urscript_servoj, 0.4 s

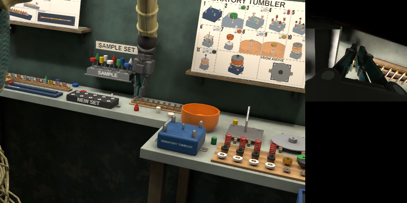R joints 118 3 31 95 -44 -38 9, 731 27 36, -5 5 -100, 68 -73 -7, 9. Torso joints 715. Camera -31 -1448 520, 47 83 -30, 88 -47 8
servoj([2.0592, 0.0573, 0.5417, 1.6651, -0.7653, -0.6606, 0.1485])
rq_move(235)
set_torso([0.715])

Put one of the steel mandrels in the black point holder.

servoj([2.1881, 0.1687, 0.5378, 1.8493, -0.8131, -0.4799, 0.1343])
rq_move(254)
